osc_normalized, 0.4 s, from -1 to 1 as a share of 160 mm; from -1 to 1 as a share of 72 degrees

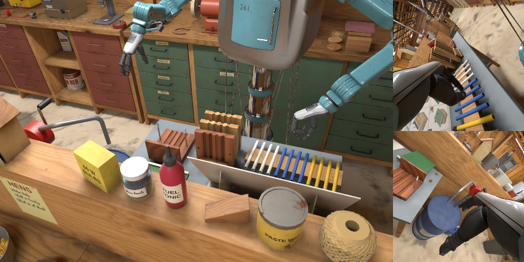R 441 -367 234, 0 0 -100, 100 0 0, 96, tips 15 -12 123, 21 106 124, 4 106 125. L 343 331 98, 28 9 -96, -41 91 -3, 0, tips 15 -37 123, 17 -54 123, 6 -44 73. Base. Camera 1190 554 835, -59 -49 -64, -60 80 -6

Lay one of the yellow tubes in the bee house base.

[0.000, 0.000, 0.000, 0.000, 0.000, 0.000, -1.00, 0.000, 0.000, 0.000, 0.000, 0.000, 0.000, 0.000, 0.000, 0.000, -0.080, 0.311, -0.210, 0.034, -0.028, -0.152, 0.89, -0.002, 0.011, 0.002, -0.006, -0.026, 0.005, 0.000, 0.000, 0.000, 0.000, 0.000, 0.000]
